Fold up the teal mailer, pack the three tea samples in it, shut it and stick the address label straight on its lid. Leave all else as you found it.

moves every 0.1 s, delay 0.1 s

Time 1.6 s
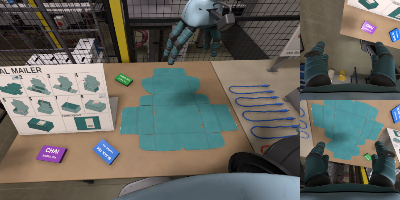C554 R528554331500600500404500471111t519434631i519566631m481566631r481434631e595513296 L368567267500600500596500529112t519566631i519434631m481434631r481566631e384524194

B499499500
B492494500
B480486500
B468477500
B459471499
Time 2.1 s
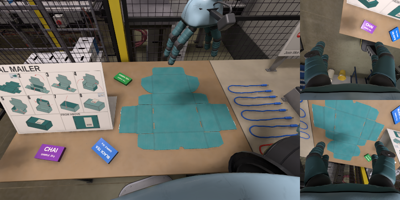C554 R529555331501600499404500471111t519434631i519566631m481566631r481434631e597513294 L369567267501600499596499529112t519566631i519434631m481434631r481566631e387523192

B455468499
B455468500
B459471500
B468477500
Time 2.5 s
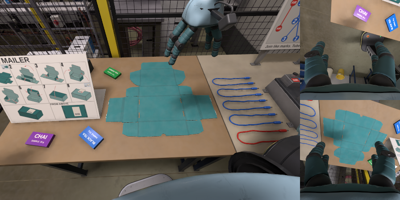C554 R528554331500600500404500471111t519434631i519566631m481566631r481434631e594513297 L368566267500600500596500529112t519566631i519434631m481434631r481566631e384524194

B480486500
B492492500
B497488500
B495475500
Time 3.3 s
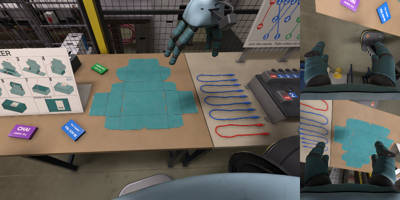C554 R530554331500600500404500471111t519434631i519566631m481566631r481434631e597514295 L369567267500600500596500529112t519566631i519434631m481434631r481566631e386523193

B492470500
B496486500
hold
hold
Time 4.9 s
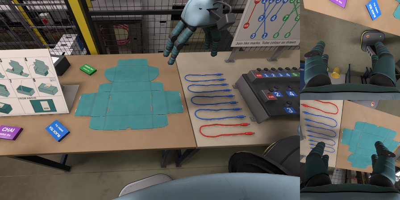C554 R528554331500600500404500471111t519434631i519566631m481566631r481434631e595513296 L368566267500600500596500529112t519566631i519434631m481434631r481566631e384524194

L507517510505490493500e492519501
L512525517508486490500e489528503
L520532526509483486500e486536507
L531535535509480482500e485541512
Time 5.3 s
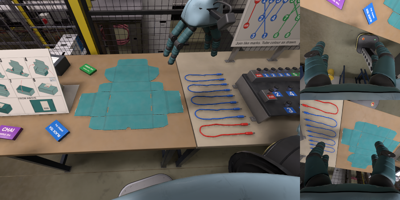C554 R528554331500600500404500471111t519434631i519566631m481566631r481434631e595513296 L370572271507600505592491538112t519566631i519434631m481434631r481566631e382529194

L544535546508479479500e484543521
L559532556506479477500e484543533
L576526563504480476500e487542544
Re499499500 L593519566501482477500e490534555
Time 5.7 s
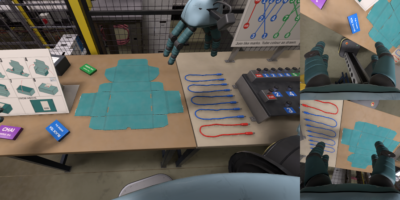C554 R528554331500600500404500471111t519434631i519566631m481566631r481434631e595513296 L384584286527594519575467557112t519566631i519434631m481434631r481566631e377544201

L606510562497484479500e494522565
L616502554494486483500e500504574
Re500500500 L620498542491487488500e507489577
Re500500500 L613499526489488494500e515473574
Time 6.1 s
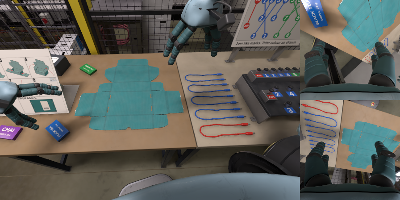C554 R528554331500600500404500471111t519434631i519566631m481566631r481434631e595513296 L418589309546586524552453572112t519566631i519434631m481434631r481566631e374553222

L601504511488487500500e523460569
L582511500488485506500e529449559
L559518494490482511500e534441547
L535522492492479514500e538437534
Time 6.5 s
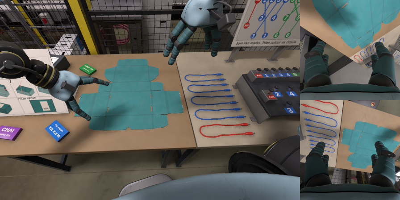C554 R528554331500600500404500471111t519434631i519566631m481566631r481434631e595513295 L454591315544588518538464585112t519566631i519434631m481434631r481566631e380541247

L512523493495477516500e540438523
L494520496498476517500e541442513
L481516499500476516500e539448505
L474510502502478514500e536456500
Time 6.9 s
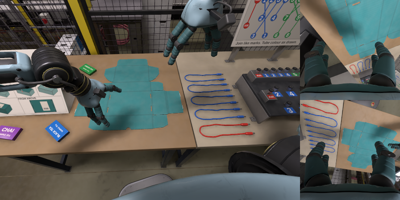C554 R528554331500600500404500471111t519434631i519566631m481566631r481434631e594513295 L461599314523596519520476595112t519566631i519434631m481434631r481566631e394520257

L472506502503481512500e531465497
L476502502503485509500e524474497
L483500502502490506500e516484498
L490499501
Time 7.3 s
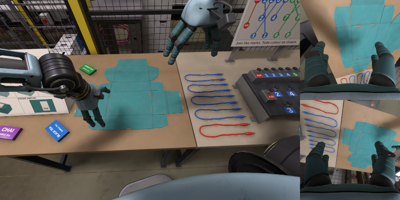C554 R528554331500600500404500471111t519434631i519566631m481566631r481434631e594513295 L452602315503597525500475597112t519566631i519434631m481434631r481566631e404507256

L496499500501498502500
hold
hold
hold
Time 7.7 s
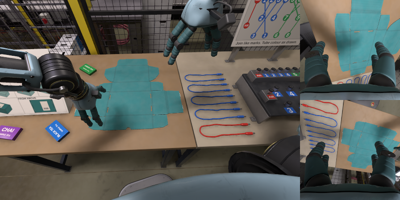C554 R528554331500600500404500471111t519434631i519566631m481566631r481434631e595513295 L450602315499597526496474597112t519566631i519434631m481434631r481566631e407504256

hold
hold
L500500498
hold
L500499498
L500499498
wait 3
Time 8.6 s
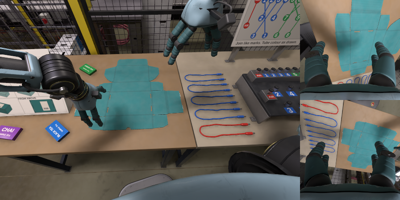C554 R528554331500600500404500471111t519434631i519566631m481566631r481434631e595513295 L450602315499597526496474596112t519566631i519434631m481434631r481566631e407504256

R491509502500499500500t500509500i500491500m500491500r500509500 L502501497501500500500t500490500i500510500m500510500r500490500
R481519506500498500500t500512500i500488500m500488500r500512500 L505503496503500500500t500488500i500512500m500512500r500488500e499502502
R472529510500497500500t500511500i500489500m500489500r500511500 L507504496504500500500t500489500i500511500m500511500r500489500e499503503
R467534513500497500500t500511499i500490499m500490499r500510499 L507505496505500500500t500489500i500511500m500511500r500489500e500503504
R465538513501497500500t500511500i500489500m500489500r500511500 L507506498505500500500t500489500i500511500m500511500r500489500e501503505
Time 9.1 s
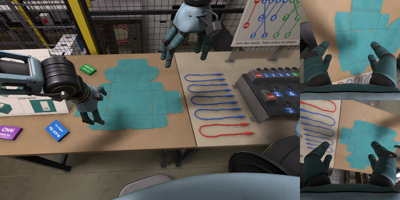C554 R523560333500600499405500470094t519445631i519555632m481555632r481444632e590513298 L451602315499596528496471596094t519555631i519444631m481444631r481556631e407504256

R466539513501497501500t500511500i500489500m500489500r500511500 L507507499506500500500t500489500i500511500m500511500r500489500e501505507
R466540512501497501500t500512500i500488500m500488500r500512500 L507507502505500500500t500489500i500511500m500511500r500489500e501507508
R467540512501497501500t500512500i500489500m500489500r500511500 L507507503505500500500t500489500i500511500m500511500r500489500e500508509
R467541512501497501500t500505500i500490500m500490500r500510500 L506508504505500500500t500489500i500511500m500511500r500489500e500510510
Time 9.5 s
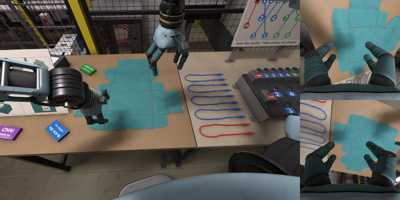C554 R511573338501600499406500466068t519459631i519543631m481543631r481457631e580514305 L454605315498594534496466594069t519542631i519456631m481456631r481544631e408506258

R468541512501497501500t500504500i500495500m500495500r500505500 L506509503505500500500t500488500i500511500m500511500r500489500e499510510
R468542512501497501500t500501500i500500499m500500499r500500499 L506510501505500500500t500488500i500512500m500512500r500488500e499511510
R469542512501497501500t500509498i500490498m500490498r500510498 L506509500505500500500t500487500i500512500m500512500r500488500e498512509
R469542511501497501500t500501500i500499500m500499500r500501500 L506509499504500500500t500494499i500513499m500513499r500487499e497513509
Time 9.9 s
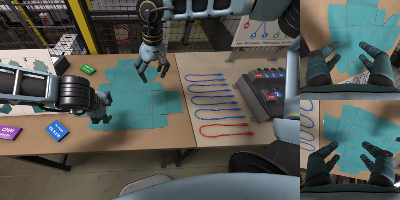C554 R500588343501600499407500463053t519466631i519535631m481535631r481465631e568518312 L456608316498592540496460592042t519527632i519469632m481469632r481531632e408509261

R470543511501497501500t500508499i500486498m500486498r500514498 L506509498504501500500t500495499i500506499m500506499r500494499e497513509
R470543511501497501500t500497501i500502501m500502501r500498501 L506510497504500500500i500506500m500506500r500494500e497514509
R471543511501497501500 L506510496504500500500t500492498i500510497m500510497r500490497e496515509
R471544510501497501500 L506510496504500500500t500499500i500503500m500503500r500497500e496516509
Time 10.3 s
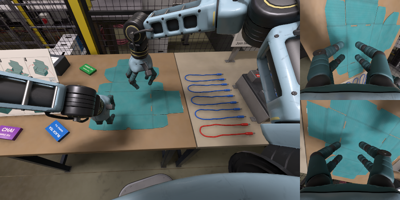C554 R489602347501600499408500460039t519472631i519527630m481527630r481473630e556525317 L458611316498590544496456590024t519519631i519479631m481479631r481521631e407513264

R471544510501497501500i500503500m500503500 L507510495t500492497i500513495m500513495r500487495e496516509
R472545510501497501500 L506510494503500500500t500503501i500497501m500497501r500503501e496516508
R473544510501497501500 L506509494503500500500e497516508
R477538509 L506509494503500500500
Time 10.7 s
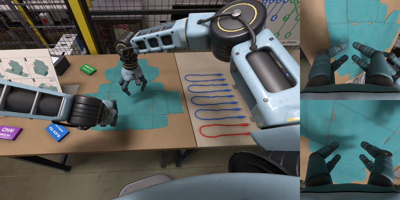C554 R479618351500600499410500456049t519467631i519533631m481533631r481467631e543536319 L460615315497588547496453588009t519513629i519488629m481489629r481512629e406519267

R481531507501498500500 L506509495503500500500
R488519504 L506509494503500500500
R495509501 L506509493503500499500
L507508492503500499500
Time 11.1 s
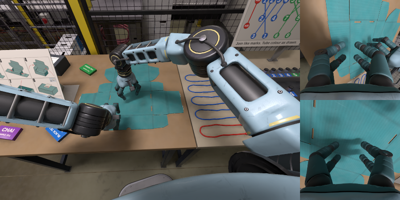C554 R472630354501600499411500454049t519467631i519533631m481533631r481467631e533547317 L462618313497586551496449586020t519518631i519482631m481482631r481518631e406523270

R501500499501500501500 L507509492
L506509492502500500500
L506510492502500501500
L506509492
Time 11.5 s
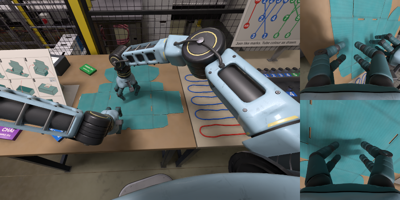C554 R472630354500600500411500454049t519467631i519533631m481533631r481467631e533547317 L464622311498585553496447585020t519518631i519482631m481482631r481518631e407526272

L506509492502501500500
L506508492503500500500
L506508492e507508507
L505507493502500500500e507507506
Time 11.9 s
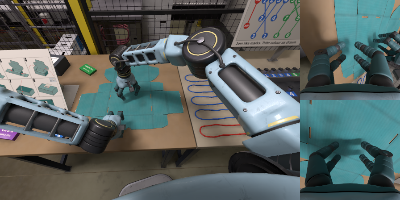C554 R472630354500600500411500454049t519467631i519533631m481533631r481467631e533547317 L466625309498583555497445583020t519518631i519482631m481482631r481518631e409530275

L504506494e505505504
L503504496501500500500
hold
hold
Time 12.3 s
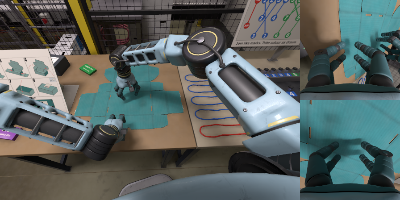C554 R472630354500600500411500454049t519467631i519533631m481533631r481467631e533547317 L467627307498582557496443582020t519518631i519482631m481482631r481518631e411532277

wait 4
R501499498
hold
hold
R501499499
hold
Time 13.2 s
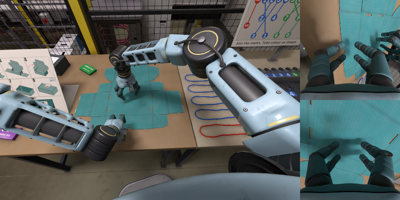C554 R472630354500600500411500454049t519467631i519533631m481533631r481467631e533547317 L468627307498582557496443582020t519518631i519482631m481482631r481518631e411532277

R501501500 L500501499
R500509501500499500500 L500511502
R500519503 L501522505
R500523503 L501524506
R500521501 L501518505
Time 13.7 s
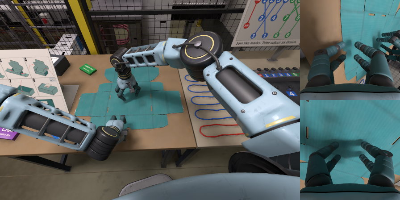C554 R472634355500600500411500453049t519467631i519533631m481533631r481467631e532549317 L467632308497582557496443582020t519518631i519482631m481482631r481518631e412535278

R500515500501500500500 L500510504
R500511498 L500506504e503503502
R501512498 L500503506
L500502508
